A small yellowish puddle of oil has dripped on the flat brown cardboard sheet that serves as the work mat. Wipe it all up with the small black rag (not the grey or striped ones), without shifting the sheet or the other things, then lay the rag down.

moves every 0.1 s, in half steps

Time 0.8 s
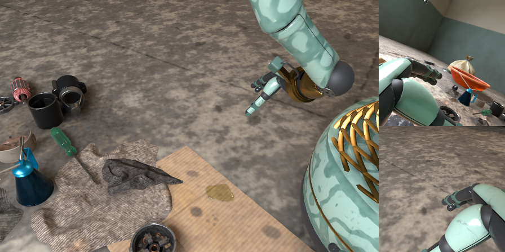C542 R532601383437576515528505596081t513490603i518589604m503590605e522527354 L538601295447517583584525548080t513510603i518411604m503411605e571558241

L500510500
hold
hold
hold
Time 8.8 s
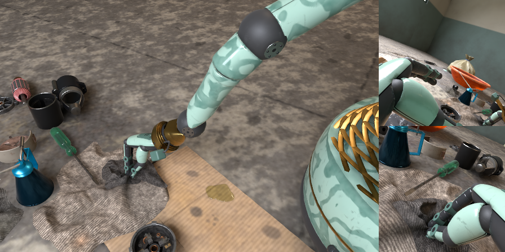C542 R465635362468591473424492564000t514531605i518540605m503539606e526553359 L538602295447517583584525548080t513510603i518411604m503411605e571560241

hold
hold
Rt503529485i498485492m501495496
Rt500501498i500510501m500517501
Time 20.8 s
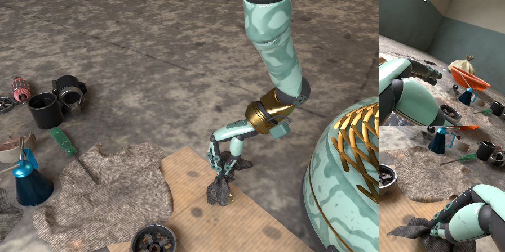C542 R514618348489591459409507540000t510536604i518541605m504547605e523529351 L538602295447518583584525548080t513510603i518411604m503411605e571560241

hold
hold
hold
R500538500
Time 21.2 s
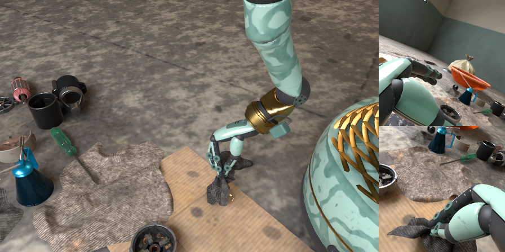C542 R514619348489591459409507540000t510536604i518541605m504547605e523529351 L538602295447517583584525548080t513510603i518411604m503411605e571560241

R500576500
R500576500
R500558500
R499540504
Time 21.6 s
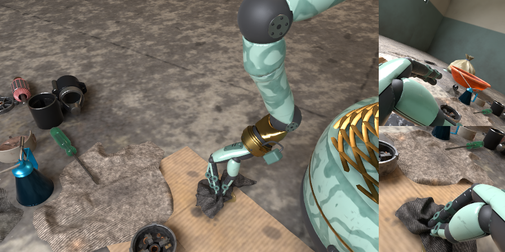C542 R514634348489591459409507540000t510536604i518541605m504547605e525543353 L538602295447518583584525548080t513510603i518411604m503411605e571560241

R497524509
R484512509
R477508505m500487493
R474508490
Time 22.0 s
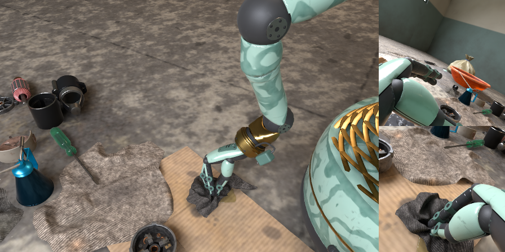C542 R511635349489591459409507540000t511536604i518541605m505546605e525545355 L538602295447517583584525548080t513510603i518411604m503411605e571560241

R481508473
R505508465
R531506467e506512492 L500500500
R548506480e504516501
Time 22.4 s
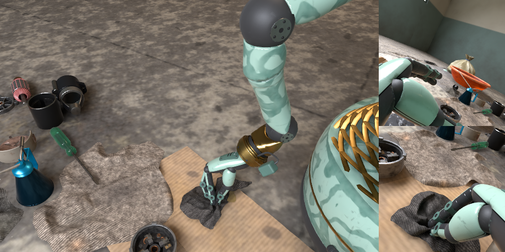C542 R513635343488591459409506540000t510536604i519541605m507548605e525544352 L538602295447518583584525548080t513510603i518411604m503411605e571560241

R552506498e506520500
R543506518e506520504
R529506531
R507506540
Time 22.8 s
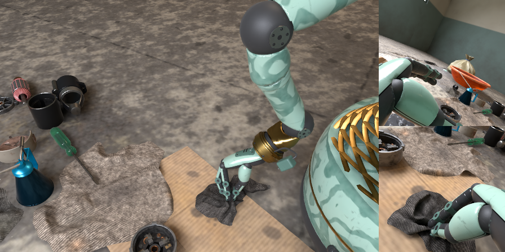C542 R520635347488590459409506540000t510536604i518541605m507548605e526547353 L538602295447518583584525548080t513510603i518411604m503411605e571560241

R486506542
R467506534
R454506519
R451506499
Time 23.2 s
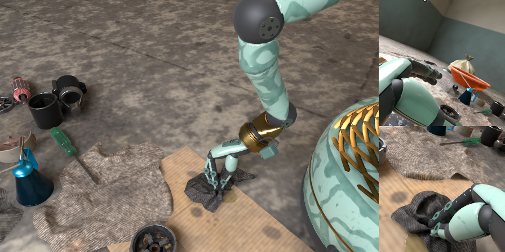C542 R512635353489591459409507540000t510536604i518541605m507547604e524546358 L538602295447517583584525548080t513510603i518411604m503411605e571560241

R458506482
R476506466
R496506455
R519506456
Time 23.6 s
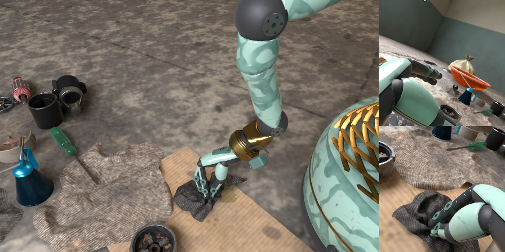C542 R509635346489591460409506540000t510536604i518541605m507548604e524544356 L538602295447518583584525548080t513510603i518411604m503411605e571560241

R537506465
R548506480
R554506497
R543506518e500520519
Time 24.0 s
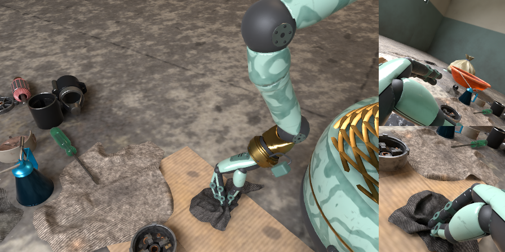C542 R518635343488591459409506540000t510536604i518541605m507548605e526546352 L538602295447517583584525549080t513510603i518411604m503411605e571560241

R529506531
R507506540
R486506542
R466506532
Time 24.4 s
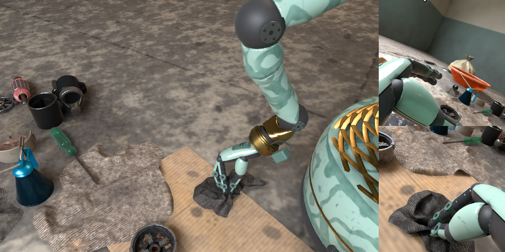C542 R518635351489590459409507540000t510536604i518541605m507547604e524547358 L538602295447517583584525548080t513510603i518411604m503411605e571560241

R453506517
R453506498
R460506481
R479506467
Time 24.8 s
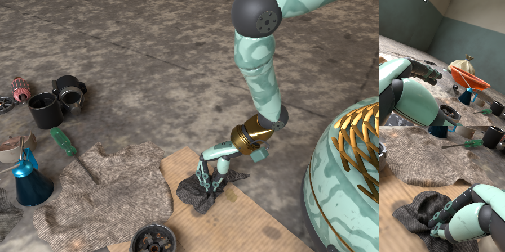C542 R509635351489591459409507540000t510536604i518541605m507547604e523544359 L538602295447517583584525548080t513510603i518411604m503411605e571560241

R497506459
R519506460
R536506467
R545506483
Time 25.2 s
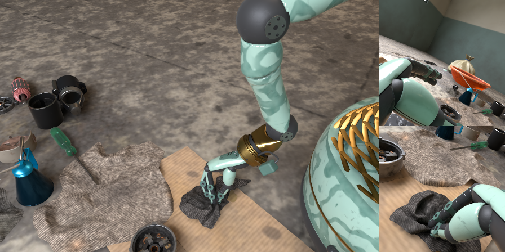C542 R513635344488591459409506540000t510536604i518541605m507548605e524545355 L538602295447517583584525549080t513510603i518411604m503411605e571560241

R546506498
R538506515
R526506527
R505506534
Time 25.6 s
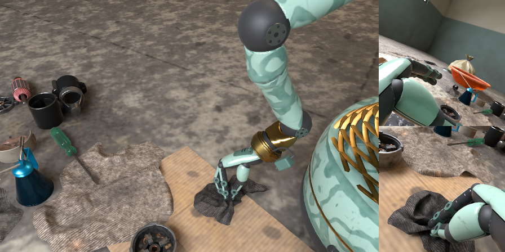C542 R519635347488590459409507540000t510536604i518541605m507548605e525547355 L538602295447518583584525548080t513510603i518411604m503411605e571560241

R488506533
R473506526
R463506514
R462506500
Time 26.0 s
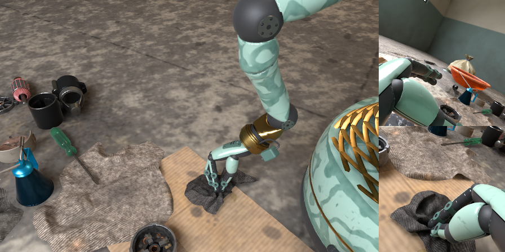C542 R513635352489591459409507540000t510536604i518541605m507547604e523546359 L538602295447517583584525548080t513510603i518411604m503411605e571560241

R470506485
R483506474
R498506467
R513506469
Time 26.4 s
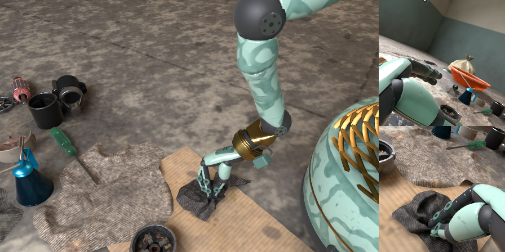C542 R510635347489591460409506540000t510536604i518541605m507548604e524544357 L538602295447518583584525548080t513510603i518411604m503411605e571560241

R527506474
R536506486
R535506499
R528506510
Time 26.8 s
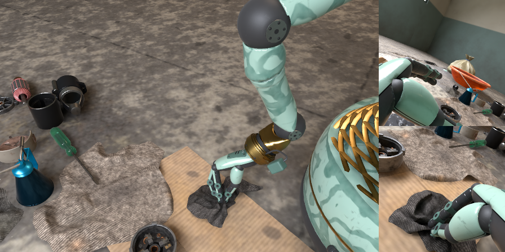C542 R516635345488591459409506540000t510536604i518541605m507548605e525546354 L538602295447518583584525549080t513510603i518411604m503411605e571560241

R521506519e503510501
R506506525
R491506524
R479506519
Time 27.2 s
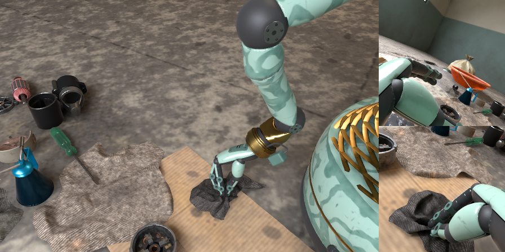C542 R516635350489590459409507540000t510536604i518541605m507547604e525547356 L538602295447518583584525548080t513510603i518411604m503411605e571560241

R472506511
R475506500
R478506490
R488506481
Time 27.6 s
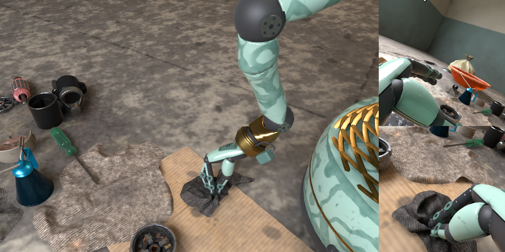C542 R511635350489591459409507540000t510536604i518541605m507547604e524545357 L538602295447517583584525548080t513510603i518411604m503411605e571560241

R498506475
R512506477
R519506481
R524506490
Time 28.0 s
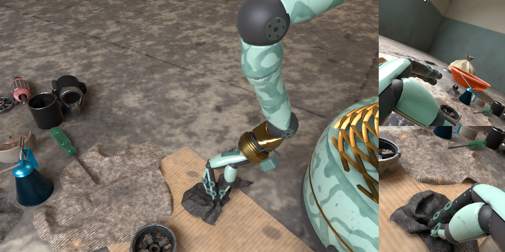C542 R513635346488591459409506540000t510536604i518541605m507548605e524545355 L538602295447517583584525549080t513510603i518411604m503411605e571560241

R527506498
R521506506
R514506512
R509506510
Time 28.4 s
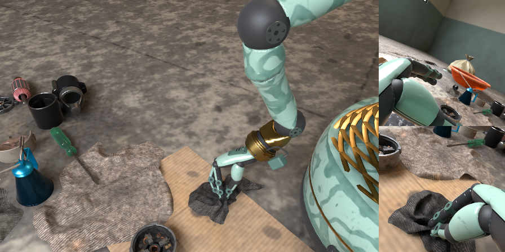C542 R516635347488590459409506540000t510536604i518541605m507548605e525546355 L538602295447518583584525548080t513510603i518411604m503411605e571560241

hold
hold
hold
hold
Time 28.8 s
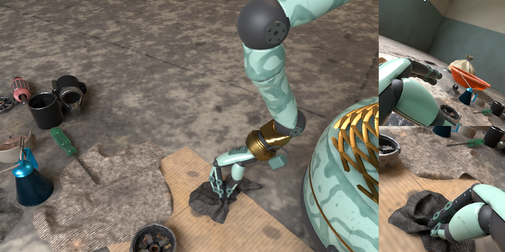C542 R516635347488590459409506540000t510536604i518541605m507548605e525546355 L538602295447517583584525548080t513510603i518411604m503411605e571560241

R501468502500502500500
R495428504501506502500
R479412507501508504500
R465420509501506504500
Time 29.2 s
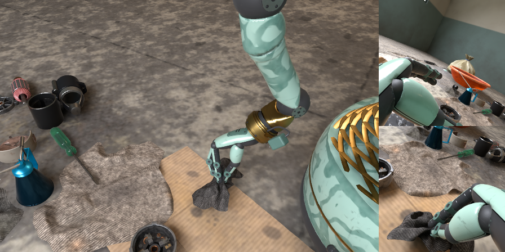C542 R513621349485591461410505544000t510536604i518541605m507548605e522535355 L538602295447517583584525548080t513510603i518411604m503411605e571560241

R440442515501506504500
R417466523501508504500
R406486526501508504500t508533480i496477487m497488494e496472520
R402496527501508504500t506527487i497482491m497490496
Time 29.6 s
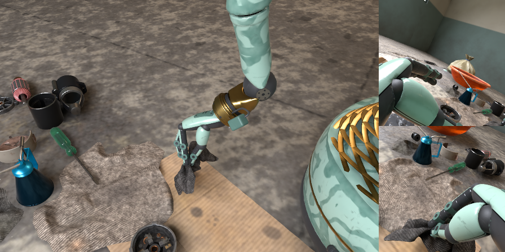C542 R495615354481591462413502549000t509536604i518540605m505548605e521523359 L538602295447518583584525548080t513510603i518411604m503411605e571560241

R400498530502508506500t507529484i497480489m498489495
R404502529504508505500t509532482i497480488m500487494
R411520524504508505500t510535478i497479486m500486493
R419538524502508506500t510538475i496478485m500484492
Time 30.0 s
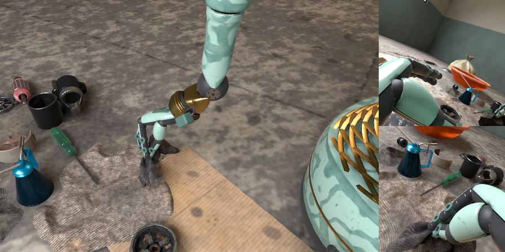C542 R474618359477591465416499554000t507537604i517534602m504549605e520526363 L538602295447518583584525548080t513510603i518411604m503411605e571560240

R437558518501508504500
R454572515501506504500i498488491
R473566509501504504500t509528480
R489548504t508525482
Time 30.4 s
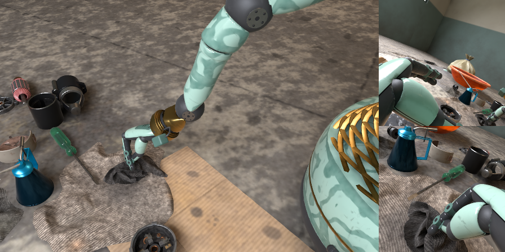C542 R465631362474591467418497557000t509548599i516530600m499550607e522544365 L538602295447518583584525548080t513510603i518411604m503411605e571560240

R497526499501502502500
Rt508521486i498488492m505483492
R502502499t506516491i499492495m505486493
Rt505509496i499496498m505488495
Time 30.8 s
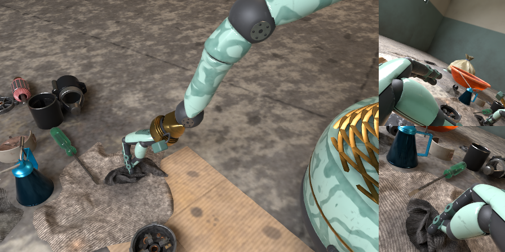C542 R465633362473591467418496557000t510548599i517532601m501550607e523548365 L538602295447518583584525548080t513510603i518411604m503411605e571560241

Rt505506497i499497498m504489495
hold
Rt503507497
hold
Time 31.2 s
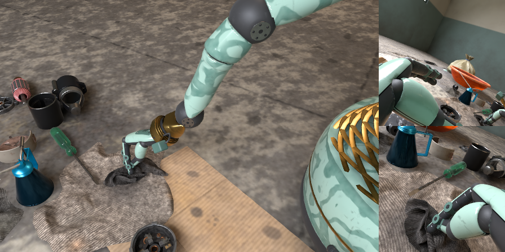C542 R465634362473591467418496557000t511548600i518533601m502551608e523549365 L538602295447518583584525548080t513510603i518411604m503411605e571560241

Ri499496498
Rt503505498i499497499m502490495
R500496500t501487505i501511505m501504499
R500494500t499459507i502539506m501520500
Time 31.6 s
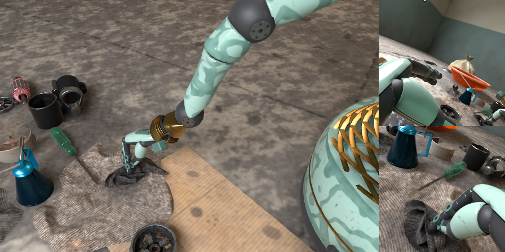C542 R465633362473591467418496557000t509544601i517538604m502554608e523548365 L538602295447518583584525548080t513510603i518411604m503411605e571560241

R502494499t501450505i503548502m501531498
R503492501t504452499i501542499m501527498
R500486500t504465493i499523496m501520497
R501474502t502485496i498512497
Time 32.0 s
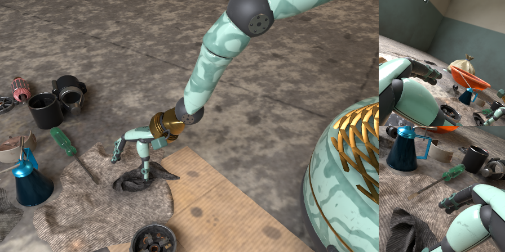C542 R465631362473591467418496557081t513490603i519583606m504585606e522546364 L538602295447518583584525548080t513510603i518411604m503411605e571560241

R504454505t500496499m500505499
R508432512t499502501
R519416525
R530408534t500502501
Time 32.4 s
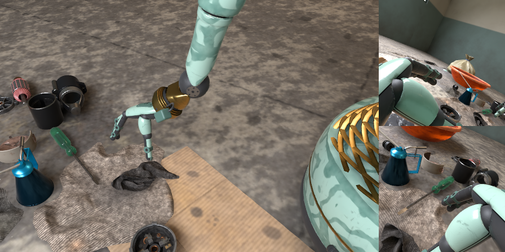C542 R468615366473591467418496557081t512490603i518588605m504588605e519530367 L538602295447517583584525548080t513510603i518411604m503411605e571560241

R534406540
R531418536e512416530
R519454521e509454516
R507486508e503488503
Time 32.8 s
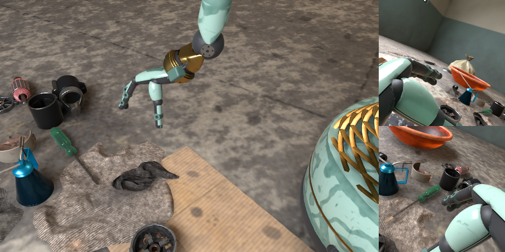C542 R473601372473591467418496557081t513491604i518588605m504588605e521512372 L538602295447517583584525548080t513510603i518411604m503411605e571560241

Re499502498
hold
hold
R500500500
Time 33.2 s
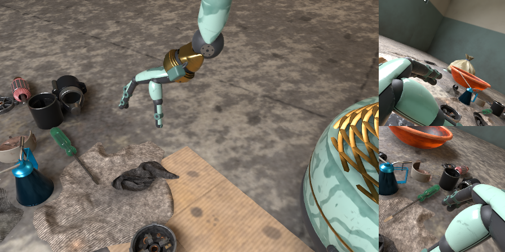C542 R473601372473591467418496557081t513491604i518588605m504588605e521512372 L538602295447518583584525548080t513510603i518411604m503411605e571560241

hold
hold
hold
hold
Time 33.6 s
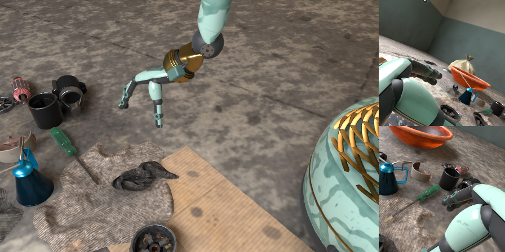C542 R473601372473591467418496557081t513491604i518588605m504588605e521512372 L538602295447518583584525548080t513510603i518411604m503411605e571560241

hold
hold
hold
hold
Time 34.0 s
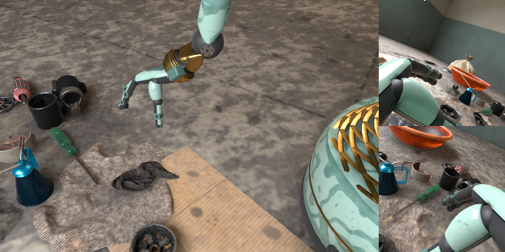C542 R473601372473591467418496557081t513491604i518588605m504588605e521512372 L538602295447518583584525548080t513510603i518411604m503411605e571560241

hold
hold
hold
hold
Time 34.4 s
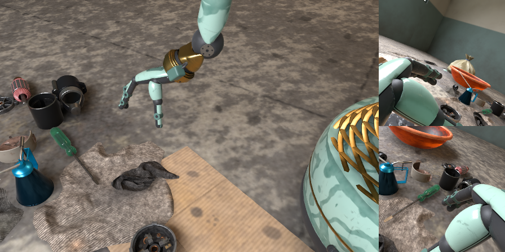C542 R473601372473591467418496557081t513491604i518588605m504588605e521512372 L538602295447518583584525548080t513510603i518411604m503411605e571560241

done
